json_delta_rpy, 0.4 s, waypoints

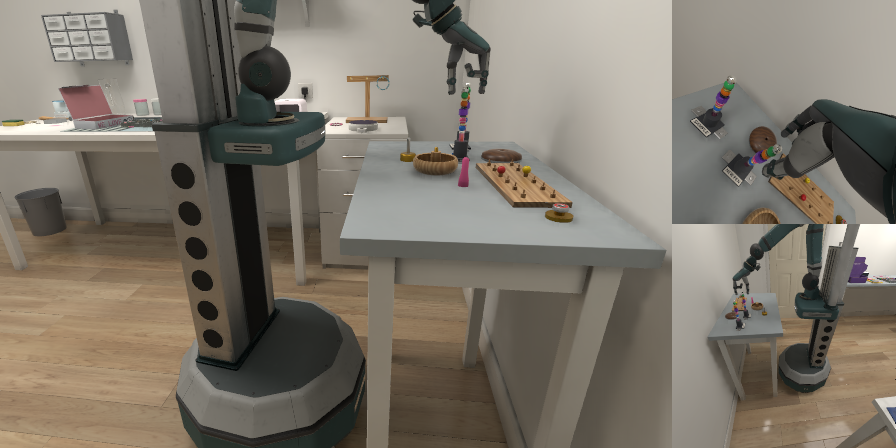R 496 141 967, 0 0 -100, 96 28 0, 33, tips 15 15 127, 15 82 128, 6 44 74. Base. Camera 477 -845 1033, -27 88 -39, 96 28 -3

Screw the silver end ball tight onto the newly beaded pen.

{"arm": {"position": {"x": -0.4, "y": -0.2, "z": 0.7}, "rotation": {"roll": 0.0, "pitch": -0.1, "yaw": -0.8}, "grip": 0.74, "thumb": {"thumb_x": 0.0, "thumb_y": -26.9, "thumb_z": -4.0}, "index": {"index_x": 0.3, "index_y": 23.3, "index_z": -4.0}, "middle": {"middle_x": 0.0, "middle_y": -0.1, "middle_z": -1.0}}, "base": {"forward": 0.1, "left": 0.0, "turn_left": 0.0}}
